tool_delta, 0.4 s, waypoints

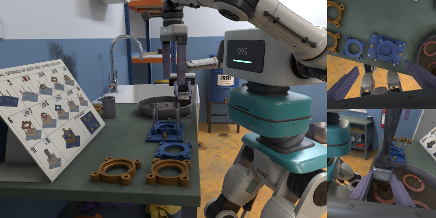R 84 260 1127, -2 42 -91, -100 1 3, 50. L 30 127 835, 0 100 0, -30 0 95, 128. Base. Camera 331, -1 27 96, 100 2 0

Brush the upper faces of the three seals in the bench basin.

R501558500501500499490 L501500500 B500500500
